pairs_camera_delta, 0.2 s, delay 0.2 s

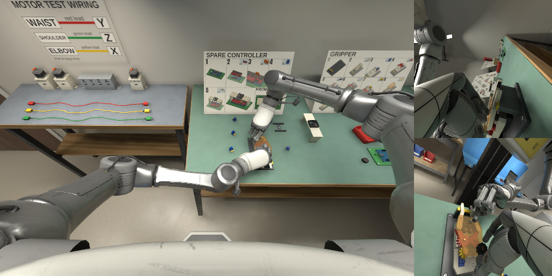R 225 -7 755, -3 59 80, -56 66 -51, 16, tips 16 28 122, 17 74 124, 7 47 80, -11 43 71. L 224 58 707, 32 -27 91, -88 28 39, 0, tips 22 -48 87, 19 -50 134, 7 -47 80, -11 -43 71. Base. Head 0 55. Camera 1531, 0 -57 -82

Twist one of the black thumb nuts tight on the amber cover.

R: position x=+0 y=+0 z=-1 rotation rx=-0.5 ry=-20.5 rz=-30.5 grip=-1 thumb thumb_x=+0 thumb_y=+0 thumb_z=+0 index index_x=+0 index_y=+0 index_z=+0 middle middle_x=+0 middle_y=+0 middle_z=+0 ring ring_x=+0 ring_y=+0 ring_z=+0 | L: position x=-2 y=+3 z=+6 rotation rx=-0.4 ry=-0.3 rz=+0.2 thumb thumb_x=+0 thumb_y=+0 thumb_z=+0 index index_x=+2 index_y=+9 index_z=-3 middle middle_x=+0 middle_y=+0 middle_z=+0 ring ring_x=+0 ring_y=+0 ring_z=+0 | base forward=+0 left=+0 turn_left=+0.0 | head pan=+0.1 tilt=+0.0
